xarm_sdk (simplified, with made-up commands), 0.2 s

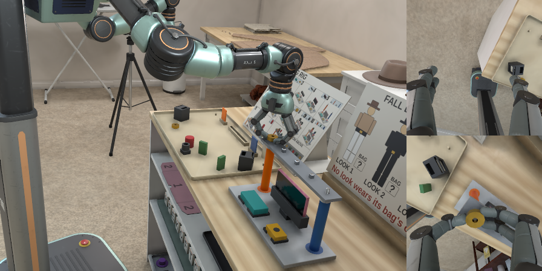R 424 -583 170, -1 -1 -100, 33 -94 1, 19, tips 0 -19 129, 12 17 130, -12 18 130. L 567 183 218, 0 0 -100, 0 -100 0, 126, tips 0 75 145, 12 -74 147, -12 -74 147. Base. Camera -392 -1278 643, 58 71 -41, 79 -60 8
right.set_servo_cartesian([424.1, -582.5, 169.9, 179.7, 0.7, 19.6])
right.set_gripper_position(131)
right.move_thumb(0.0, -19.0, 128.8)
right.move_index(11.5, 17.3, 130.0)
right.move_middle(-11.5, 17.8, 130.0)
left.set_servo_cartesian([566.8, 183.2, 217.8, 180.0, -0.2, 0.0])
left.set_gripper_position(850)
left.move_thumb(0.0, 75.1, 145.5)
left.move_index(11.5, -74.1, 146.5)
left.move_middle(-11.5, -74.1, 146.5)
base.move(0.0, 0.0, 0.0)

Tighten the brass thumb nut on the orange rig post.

right.set_servo_cartesian([424.9, -582.8, 169.9, 179.9, 0.5, -10.4])
right.set_gripper_position(32)
right.move_thumb(0.0, -9.6, 124.3)
right.move_index(11.5, 9.7, 126.5)
right.move_middle(-11.5, 9.8, 126.0)
left.set_servo_cartesian([566.7, 182.9, 217.7, 179.9, -0.2, 0.0])
base.move(0.0, -0.1, 0.0)
